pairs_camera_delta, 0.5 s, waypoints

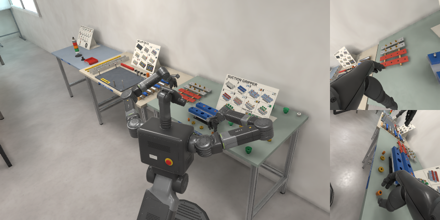R 334 137 1838, 10 83 55, -37 -48 79, 34, tips 15 22 125, 24 71 126, 6 71 125, -10 40 66, -21 39 59. L 64 -161 2073, 11 83 55, -39 55 -74, 96, tips 15 12 123, 21 -106 124, 4 -106 125, -13 -107 122, -28 -104 102. Base. Camera 2066, -11 -83 -55

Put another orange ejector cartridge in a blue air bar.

R: position x=+3 y=+20 z=+16 grip=-20 thumb thumb_x=+0 thumb_y=+10 thumb_z=+0 index index_x=+0 index_y=-12 index_z=+0 middle middle_x=+1 middle_y=-10 middle_z=+0 ring ring_x=+0 ring_y=+0 ring_z=+0 little little_x=+0 little_y=+0 little_z=+0 | L: position x=+0 y=+0 z=+0 rotation rx=+0.2 ry=+0.0 rz=-0.1 | base forward=-1 left=+0 turn_left=+0.0
